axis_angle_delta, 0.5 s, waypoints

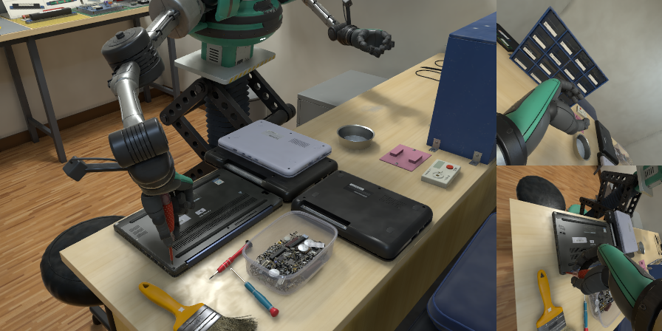R 321 -671 95, 22 -9 -97, -58 79 -20, 10, tips 16 33 124, 24 59 125, 5 57 125, -10 44 56, -22 42 50. L 363 211 207, 37 -93 -2, -93 -36 -3, 42, tips 15 -18 124, 23 -75 126, 6 -75 125, -10 -40 66, -21 -39 60. Base. Camera 765 -1092 584, -47 72 -51, 84 54 -2

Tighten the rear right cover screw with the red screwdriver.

right position: 0.2 0.2 0.1; rotation: -0.02 0.00 1.00 59.0; gripper: 0.1; thumb: 0.2 1.7 -0.5; index: -0.2 -1.0 -0.4; middle: 0.0 -0.4 -0.2; ring: 0.0 0.0 0.0; little: 0.0 0.0 0.0
left position: 0.0 0.1 0.0; gripper: 4.2; thumb: 0.0 0.0 0.0; middle: 0.0 0.0 0.0; ring: 0.0 0.0 0.0; little: 0.0 0.0 0.0
base: 0.0 0.0 0.0
